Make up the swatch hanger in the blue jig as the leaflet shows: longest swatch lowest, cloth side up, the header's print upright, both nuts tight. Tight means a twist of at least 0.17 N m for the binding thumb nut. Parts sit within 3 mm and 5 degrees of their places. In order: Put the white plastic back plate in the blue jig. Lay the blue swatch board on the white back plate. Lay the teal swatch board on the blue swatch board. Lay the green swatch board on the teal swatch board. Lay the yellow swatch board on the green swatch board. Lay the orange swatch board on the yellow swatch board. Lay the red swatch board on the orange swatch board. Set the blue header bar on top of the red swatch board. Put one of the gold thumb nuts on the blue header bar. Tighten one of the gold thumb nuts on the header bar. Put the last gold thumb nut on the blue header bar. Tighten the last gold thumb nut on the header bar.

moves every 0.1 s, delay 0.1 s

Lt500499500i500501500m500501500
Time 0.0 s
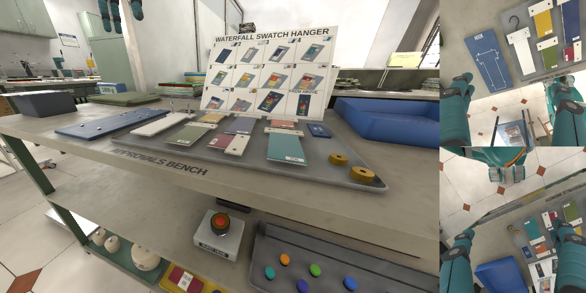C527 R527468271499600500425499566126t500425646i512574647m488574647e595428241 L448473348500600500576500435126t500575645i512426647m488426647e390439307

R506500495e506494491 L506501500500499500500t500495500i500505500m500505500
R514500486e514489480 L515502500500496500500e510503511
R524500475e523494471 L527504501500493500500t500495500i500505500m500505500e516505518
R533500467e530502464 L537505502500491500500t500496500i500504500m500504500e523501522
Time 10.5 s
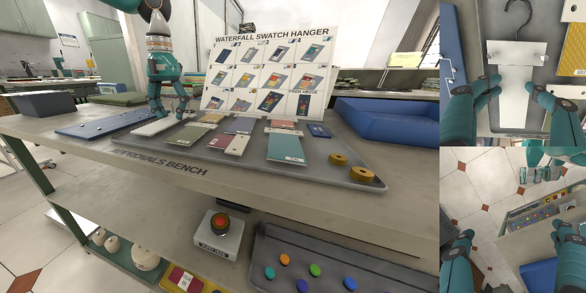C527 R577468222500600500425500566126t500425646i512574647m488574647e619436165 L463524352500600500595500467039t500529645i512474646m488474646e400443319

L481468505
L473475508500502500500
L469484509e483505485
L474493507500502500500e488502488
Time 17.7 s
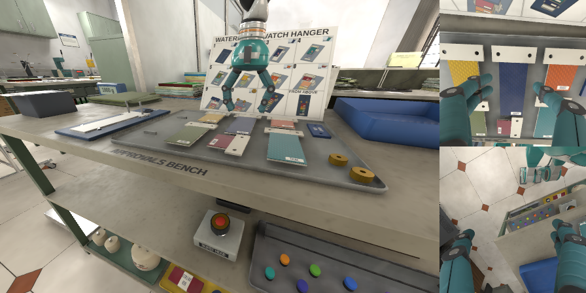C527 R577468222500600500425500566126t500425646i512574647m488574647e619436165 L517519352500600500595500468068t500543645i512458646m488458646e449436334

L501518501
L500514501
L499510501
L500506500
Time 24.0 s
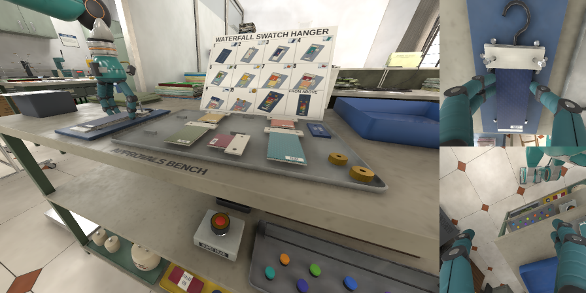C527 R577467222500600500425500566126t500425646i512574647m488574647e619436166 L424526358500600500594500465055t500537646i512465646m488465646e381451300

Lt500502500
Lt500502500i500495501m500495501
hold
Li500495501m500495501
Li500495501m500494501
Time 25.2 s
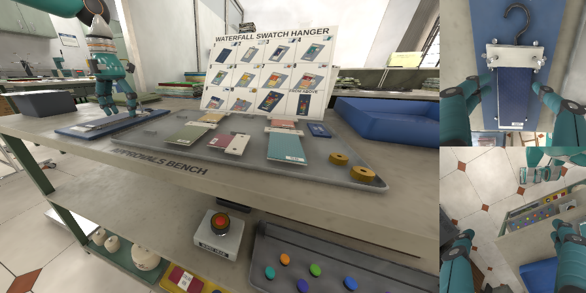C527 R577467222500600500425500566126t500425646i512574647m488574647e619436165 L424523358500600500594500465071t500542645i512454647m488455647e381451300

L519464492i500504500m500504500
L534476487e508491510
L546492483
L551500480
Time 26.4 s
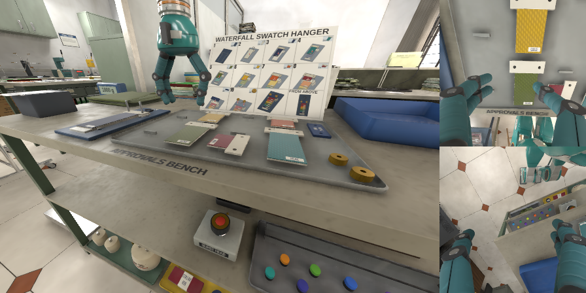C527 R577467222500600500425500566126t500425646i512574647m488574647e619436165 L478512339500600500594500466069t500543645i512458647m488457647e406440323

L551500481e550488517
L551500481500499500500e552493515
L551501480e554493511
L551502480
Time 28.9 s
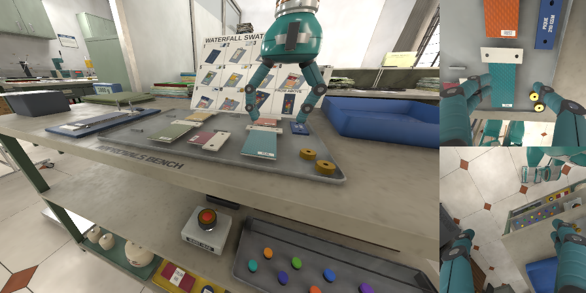C527 R577468222499600500425499566126t500425646i512574647m488574647e618436166 L528516321500600500595500468069t500543645i512458647m488457647e456442335

L498500501500500500500
hold
hold
hold
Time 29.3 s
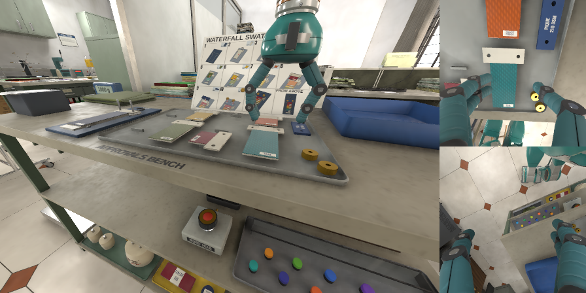C527 R577467222500600500425500566126t500425646i512574647m488574647e619436165 L528516321500600500595500468069t500543645i512458647m488457647e457442335

hold
hold
hold
hold
L495506502t500497500i500502500m500502500e496498500
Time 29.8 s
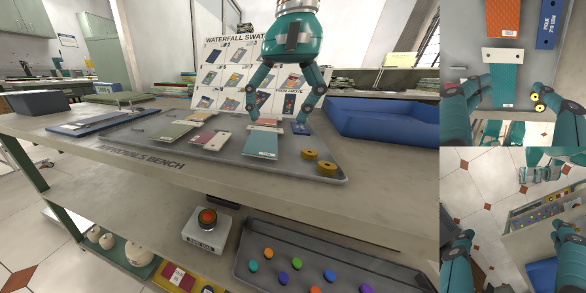C527 R577467222500600500425500566126t500425646i512574647m488574647e619436165 L528516321500600500595500468069t500543645i512458647m488457647e457442335

L490512505t500494500i500504500m500505500e494494499
L489517506t500498500i500501500m500502500e494494499
L490520504t500501500e496499500
L494517503m500499500e499499500
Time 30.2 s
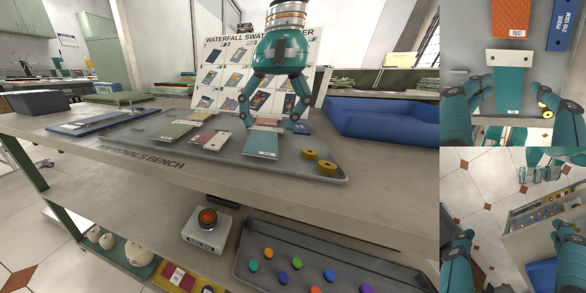C527 R577467222500600500425500566126t500425646i512574647m488574647e619436165 L525520322500600500595500468062t500539645i512460647m488460647e455440335

L497512501e503497499
L500508500m500499500e504498499
L500506500e503498499
hold
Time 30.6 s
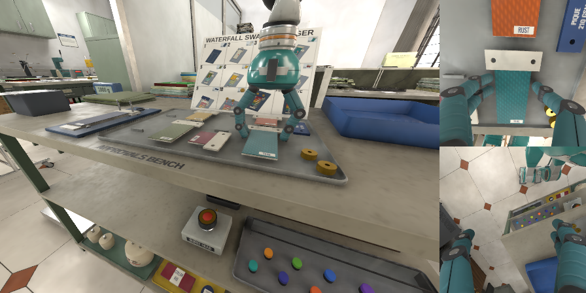C527 R577468222500600500425500566126t500425646i512574647m488574647e619436165 L524527323500600500595500467065t500542645i512459647m488460647e456439335

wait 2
Lt500495500i500505500m500505500
hold
Lt500495500m500505500
Lt500495500i500505500m500505500
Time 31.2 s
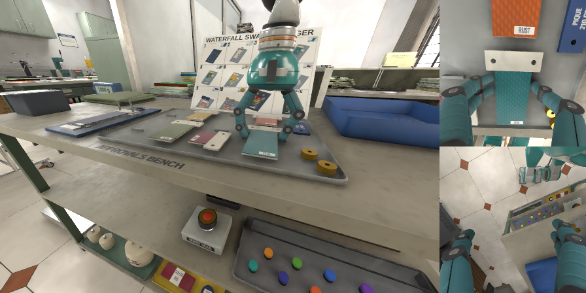C527 R577467222500600500425500566126t500425646i512574647m488574647e619436165 L523527323500600500595500467060t500539645i512462647m488462647e456439334

Lt500495500i500505500m500505500
Lt500501500i500505500m500500499
Lt500494499i500504499m500504499
Lt500487497i500508498m500509498
Lt500481496i500512498m500513498
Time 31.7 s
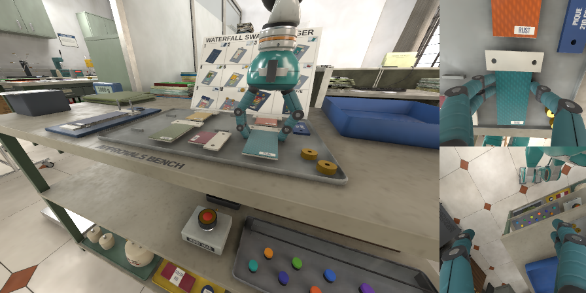C527 R577467222500600500425500566126t500425646i512574647m488574647e619436165 L523527323500600500595500467056t500537646i512465647m488465646e456439334

Li500512498
Li500513498m500514498
Lt500483496i500514498
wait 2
L500488500
L499475500
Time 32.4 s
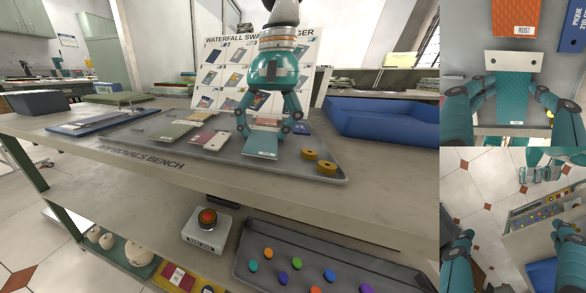C527 R577467222500600500425500566126t500425646i512574647m488574647e619436165 L523527323500600500595500467053t500535645i512465647m488465646e456439334

L491465503
L480463507
L465475513
L454491517
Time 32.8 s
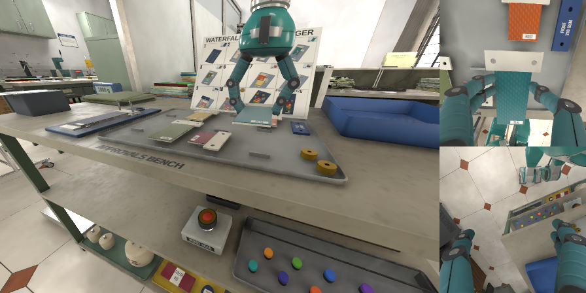C527 R577467222500600500425500566126t500425646i512574647m488574647e619436165 L518512325501600500595499468053t500535645i512465647m488465646e448433333

L449500519e447509495
L449501519500501501500
L449501519
L450500519
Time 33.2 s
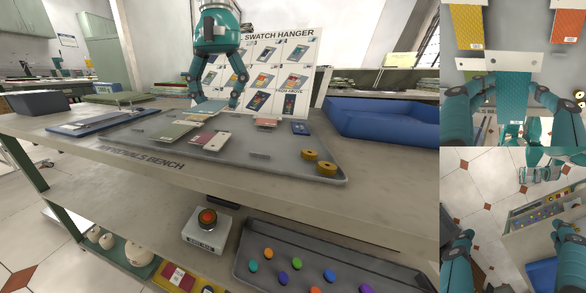C527 R577467222500600500425500566126t500425646i512574647m488574647e619436165 L495512333500600500594500467053t500535645i512465647m488465646e425436330

L450500519
L448501520
L449501519501501500500
L449501519
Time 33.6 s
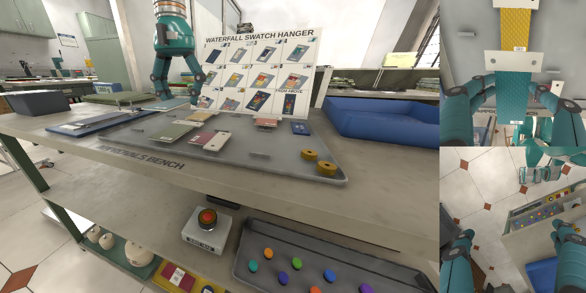C527 R577468222500600500425500566126t500425646i512574647m488574647e619436165 L473512341500600500594500467053t500535645i512465647m488465646e405440322

L450500519e468509474
L449500520e471506473
L449500520
L449501519500501500500
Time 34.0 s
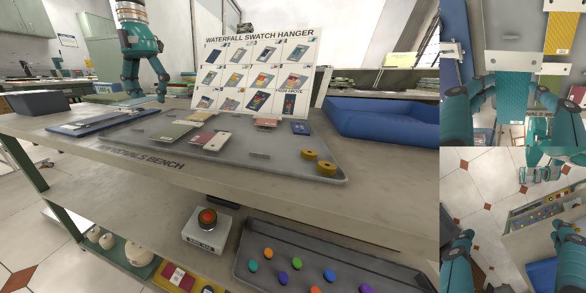C527 R577467222500600500425500566126t500425646i512574647m488574647e619436165 L450512349500600500594500466053t500535645i512465647m488465646e389445310

L449501519
L449500520e485514482
L451501519
L456502517
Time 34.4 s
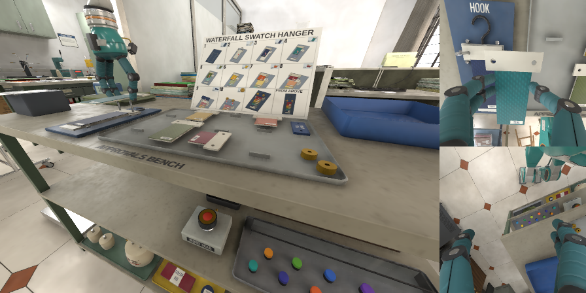C527 R577467222500600500425500566126t500425646i512574647m488574647e619436165 L428512357501600500594499465053t500535645i512465647m488465646e381450300

L466502512
L478503508
L489502504
hold
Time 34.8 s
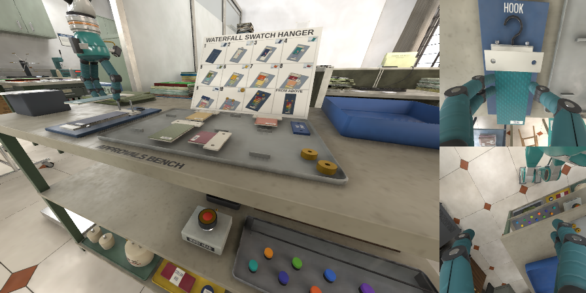C527 R577467222500600500425500566126t500425646i512574647m488574647e619436165 L415513362500600500594500465053t500535645i512465647m488465646e379453296

hold
hold
L502504502500501500500
L502507504
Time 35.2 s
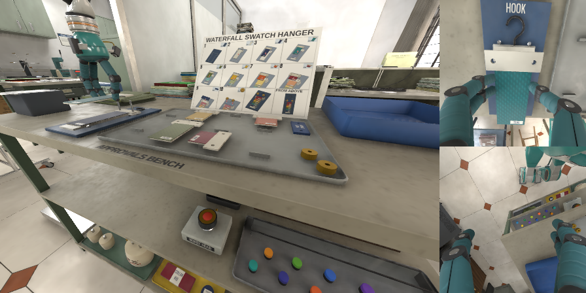C527 R577467222500600500425500566126t500425646i512574647m488574647e619436165 L414513362500600500594500465053t500535645i512465647m488465646e378453296

L502508504
L501507502
L501506501
L500505500
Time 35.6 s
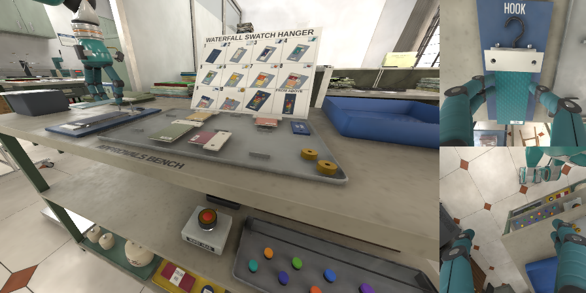C527 R577467222500600500425500566126t500425646i512574647m488574647e619436165 L415517363500600500593500464053t500535645i512465647m488465646e379453298

L500503500
hold
hold
L500506500
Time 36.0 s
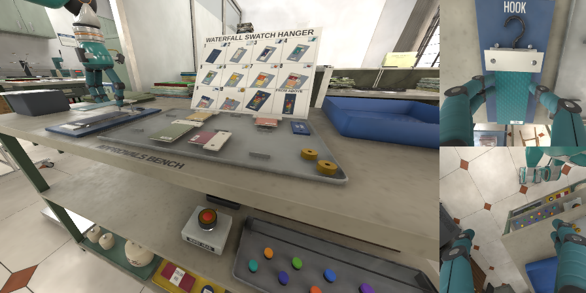C527 R577467222500600500425500566126t500425646i512574647m488574647e619436165 L415518363500600500593500464053t500535645i512465647m488465646e379453298

L500513500
L500515500
L500513500
L500510500
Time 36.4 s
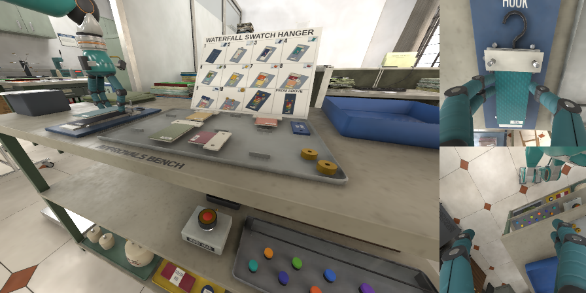C527 R577467222500600500425500566126t500425646i512574647m488574647e619436165 L415523363500600500593500464053t500535645i512465647m488465646e380454298

L500507500t500487497i500510498m500510498
L500504500t500496500i500503500m500504500
Lt500501500i500499500m500499500
Lt500502500i500498500m500498500
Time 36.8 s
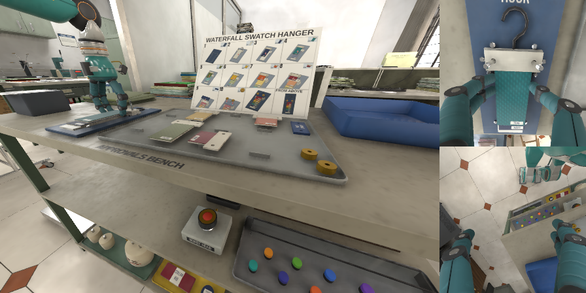C527 R577467222500600500425500566126t500425646i512574647m488574647e619436166 L415525363500600500593500464053t500535645i512465646m488465646e380454299

Lt500503500i500496500m500496500
Lt500503500i500495500
hold
Li500494501
Li500494501
Li500493501
Li500492501
Li500491501
hold
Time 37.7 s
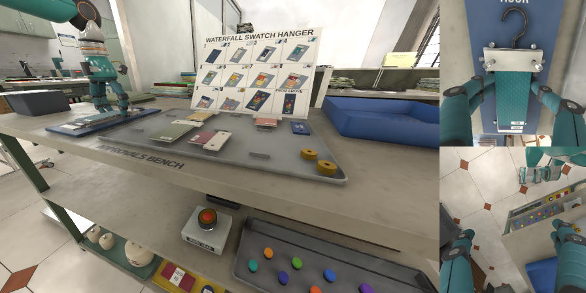C527 R577467222500600500425500566126t500425646i512574647m488574647e619436166 L415525363500600500593500464060t500540645i512464646m488461647e380454299

L499499501t500503500i500488500m500497500
L499489501i500487500
L500477500i500486500
L504465497i500496500
L511459494i500504500
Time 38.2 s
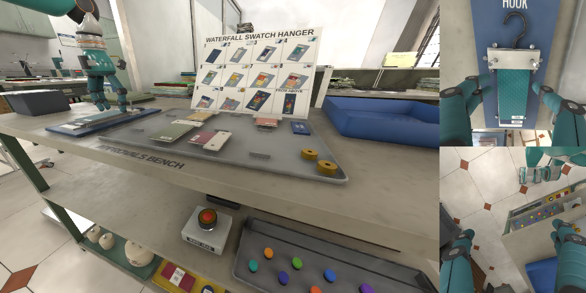C527 R577467222500600500425500566126t500425646i512574647m488574647e619436165 L415520363500600500593500464070t500542645i512452647m488459647e379454298

L526469486i500507500e503492503
L540484479499500501500
L547493475499499501500
L548496475
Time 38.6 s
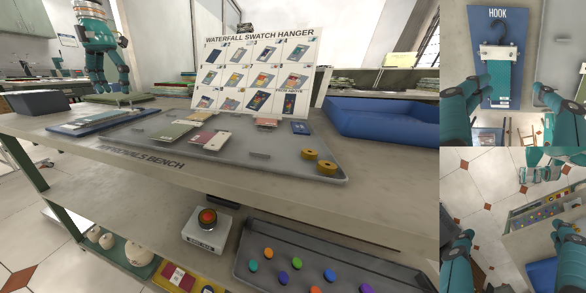C527 R577467222500600500425500566126t500425646i512574647m488574647e619436166 L423508359500600500593500464068t500543645i512456647m488459647e380451299

L547497475
L547497476
L547499475500499499500e519488520
L547501475
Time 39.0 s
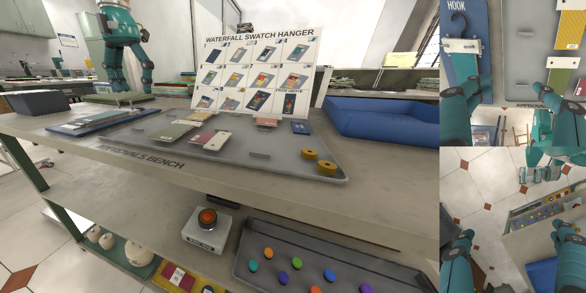C527 R577467222500600500425500566126t500425646i512574647m488574647e619436166 L444506348499600500594501465068t500543645i512457647m488458647e385449306

L545505476499499500500
L540508479
L530507485
L520506489
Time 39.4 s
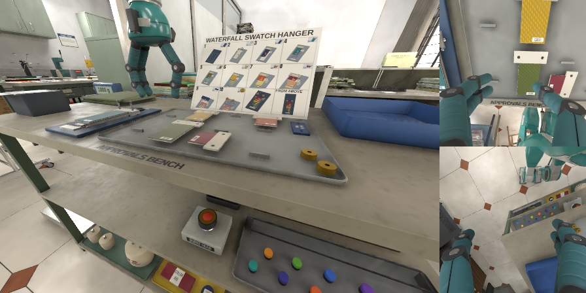C527 R577468222500600500425500566126t500425646i512574647m488574647e619436165 L464507338499600500594501467068t500543645i512457647m488458647e396444316

L509503495
hold
hold
hold
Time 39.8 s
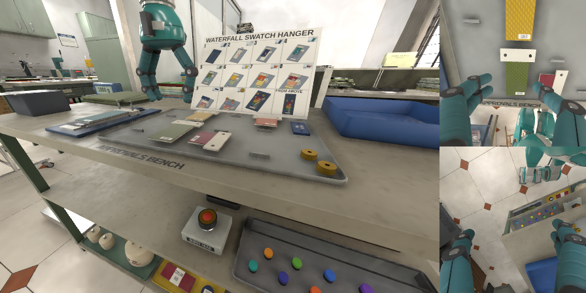C527 R577467222500600500425500566126t500425646i512574647m488574647e619436165 L472509335499600500594500467068t500543645i512457647m488458647e400442318

hold
L500501500
hold
L500501499
L501501499
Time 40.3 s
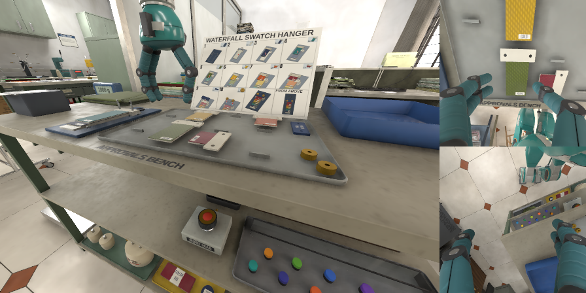C527 R577467222500600500425500566126t500425646i512574647m488574647e619436165 L472509335500600500594500467068t500543645i512457647m488458647e400442318

L502502499
L502502499
L502502498499501500500
L502503498e500504502
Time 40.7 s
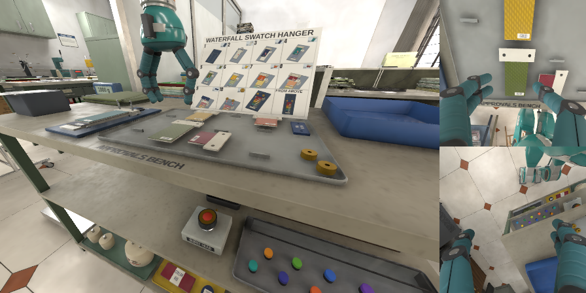C527 R577467222500600500425500566126t500425646i512574647m488574647e619436165 L472510334500600500594500467068t500543645i512457647m488458647e400442319

L503504498500502500500e501505503
L504503498500502499500e501503502
L504504498e504502503
L503504498499501500500e503502503
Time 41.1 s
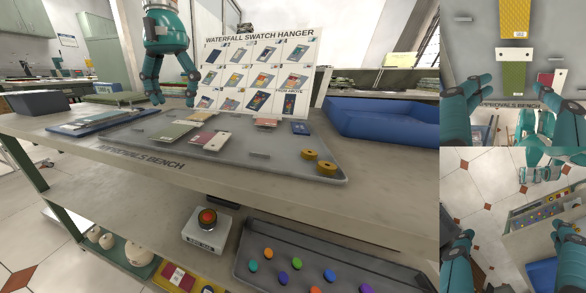C527 R577467222500600500425500566126t500425646i512574647m488574647e619436165 L473511333500600499593500464068t500543645i512457647m488458647e401443320

L504503498500502500500e504501503
L504504498500502501500e504501504
L503504498500502501500e505501504
L503503499e504500503
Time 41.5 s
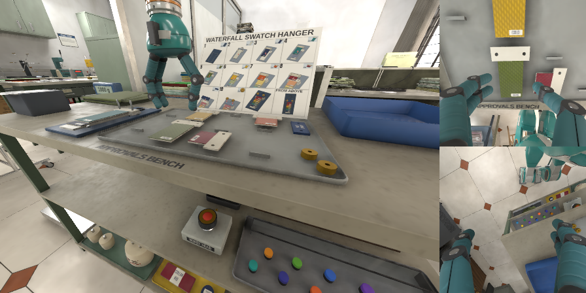C527 R577467222500600500425500566126t500425646i512574647m488574647e619436166 L475513332499600498593500462068t500543645i512457647m488458647e403444321

L503504499500502500500e504500503
L503504499500502501500e505500504
L503503499e506500504
L503502499500501501500e504498503
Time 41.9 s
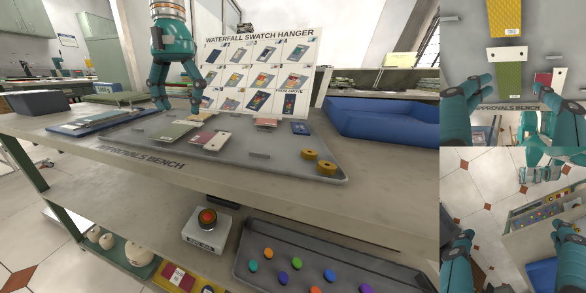C527 R577467222500600500425500566126t500425646i512574647m488574647e619436165 L477515332498600498591501459068t500543645i512457647m488458647e405444323

L502502500e504497502
L501502501501501501500e504497502
L501501501e503497502
L501501502501501501500e503495502
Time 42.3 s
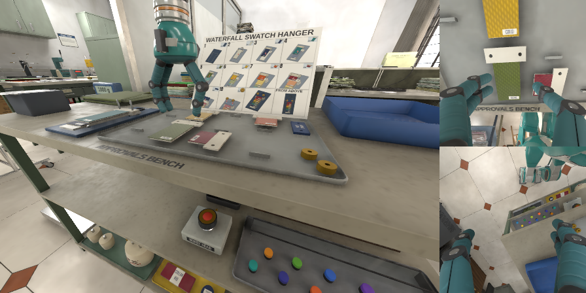C527 R577467222500600500425500566126t500425646i512574647m488574647e619436166 L477516332497600499591502458068t500543645i512457647m488458647e406442324

hold
L500500502501500501500
L499500502
L499499503501500501500
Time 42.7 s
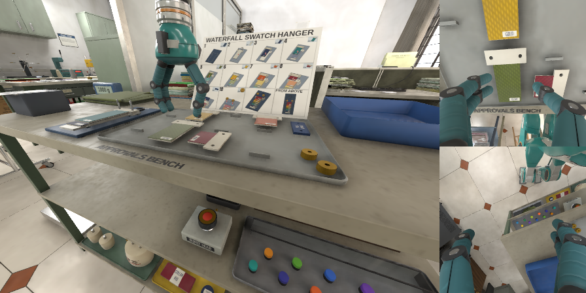C527 R577467222500600500425500566126t500425646i512574647m488574647e619436165 L477516333496600500590504458068t500543645i512457647m488458647e408441324

L498499503501499501500
L498499502
L498499502501499500500
Re499499500 L497498502501498500500
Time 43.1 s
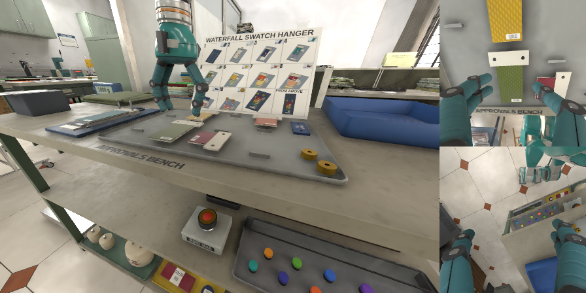C527 R577467222500600500425500566126t500425646i512574647m488574647e619436165 L477516334495600501591506458068t500543645i512457647m488458647e408440324

L496498502e501483493
L498498502501498499500e492509499
L499498501e491512501
L497499501500498499500e494505499
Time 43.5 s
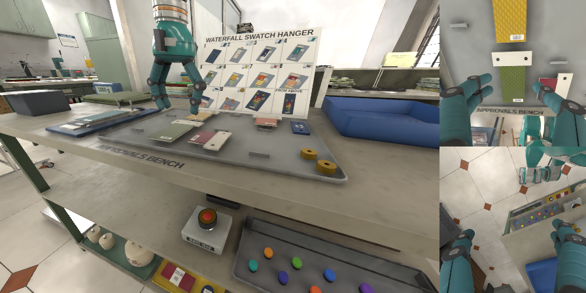C527 R577467222499600500425500566126t500425646i512574647m488574647e619436165 L476515335495600503592506461068t500543645i512457647m488458647e407435322

Le496503499
L498499499500498499500
L498500500499498499500
L498499500499498499500e496502498
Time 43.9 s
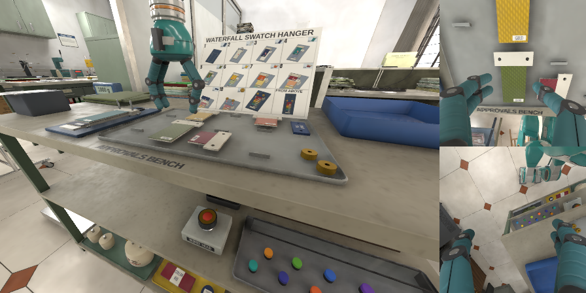C527 R577467222500600500425500566126t500425646i512574647m488574647e619436165 L475514335496600503593504463068t500543645i512457647m488458647e406436321

L498499499e496504499
L499499499500499499500
L499500499499498499500
L499501499
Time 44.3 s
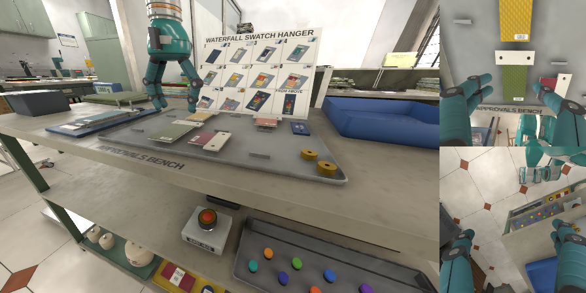C527 R577468222500600500425500566126t500425646i512574647m488574647e619436165 L474514334498600502594503465068t500543645i512457647m488458647e404437320

L499500499500499499500
Le497502498
L500500499499499499500
L501500499
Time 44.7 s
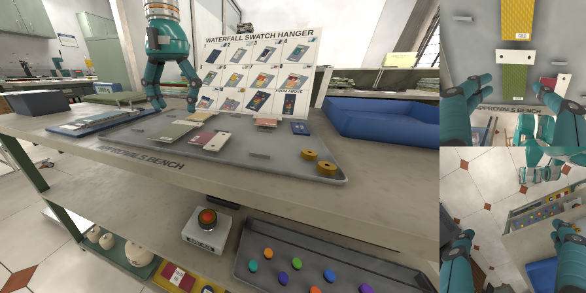C527 R577468222500600500425500566126t500425646i512574647m488574647e619436165 L474514334499600501594501467068t500543645i512457647m488458647e403436319

L500500499
L500500499
hold
hold
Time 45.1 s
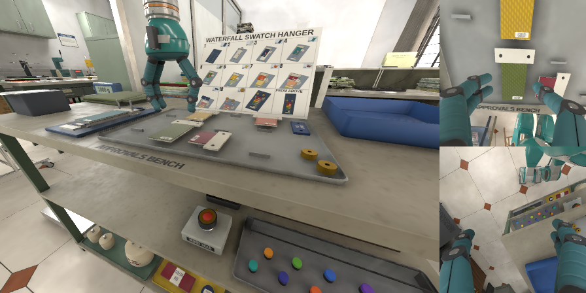C527 R577467222500600500425500566126t500425646i512574647m488574647e619436165 L474514333500600500594500467068t500543645i512457647m488458647e403437319

L501512500500500499500i500502500m500501500
L501524501
L501527501
L501523500
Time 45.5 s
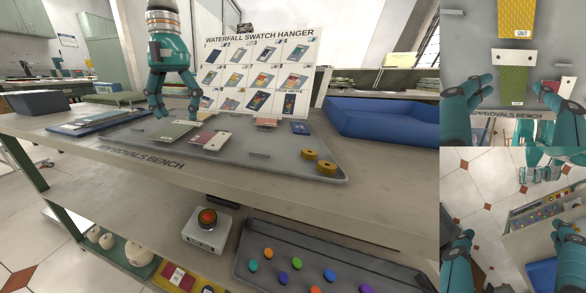C527 R577467222500600500425500566126t500425646i512574647m488574647e619436165 L474521334500600500594500467067t500543645i512459647m488459647e404437320

L501516500t500499500
L501509500
L500504500
hold
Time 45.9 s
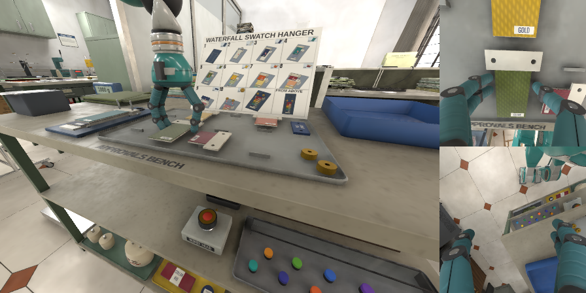C527 R577467222500600500425500566126t500425646i512574647m488574647e619436165 L474527334500600500594500467066t500542645i512459647m488459647e406440323

hold
Lt500496500i500504500m500504500
Lt500495500i500505500m500505500
Lt500495500i500505500m500505500
Lt500495500i500505500m500505500
